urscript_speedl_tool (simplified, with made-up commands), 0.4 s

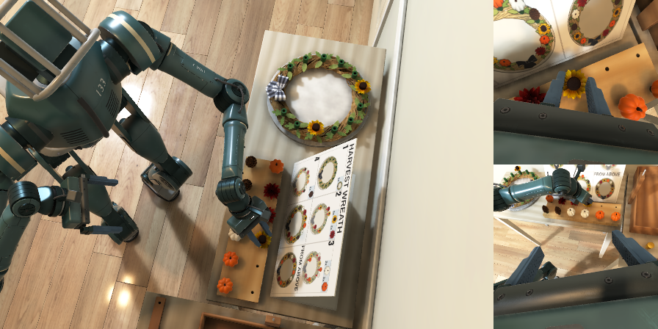R -341 1210 363, 75 65 12, 18 -3 -98, 110. L 16 1486 350, 40 82 -41, -72 0 -69, 34. Base. Camera 2336, -2 93 36, 100 2 0

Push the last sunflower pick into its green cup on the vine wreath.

right: speedl(in_tool([0.000, 0.000, 0.000, 0.00, 0.00, 0.00]), a=5)
right: rq_move(0)
left: speedl(in_tool([-0.015, 0.000, 0.020, 0.00, 0.00, 0.00]), a=5)
left: rq_move(177)
set_base([0.000, 0.000, 0.000])
